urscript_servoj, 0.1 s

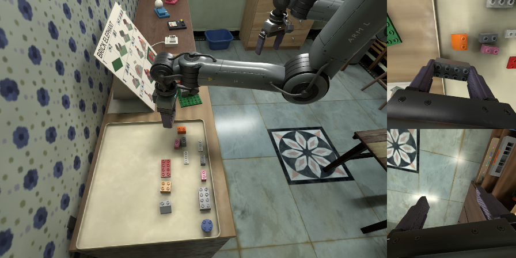R joints 15 -9 -31 78 7 -95 25, 463 7 127, 0 0 -100, 0 100 0, 94. L joints 3 4 46 84 11 -88 -3, 319 560 65, 0 0 -100, -81 58 0, 62. Torso joints 657. Base. Camera -139 708 609, 54 -29 -79, -45 -89 3
servoj([0.2633, -0.1513, -0.5457, 1.3562, 0.1200, -1.6599, 0.4447]) # right
rq_move(0) # right
servoj([0.0609, 0.0616, 0.8045, 1.4582, 0.1917, -1.5434, -0.0477]) # left
rq_move(86) # left
set_torso([0.657])
set_base([0.000, 0.000, 0.0000])

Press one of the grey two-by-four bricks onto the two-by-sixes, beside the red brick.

servoj([0.0584, 0.0463, 0.7171, 1.5084, 0.1019, -1.5797, -0.1405]) # left
rq_move(113) # left
set_base([0.000, 0.000, 0.0001])
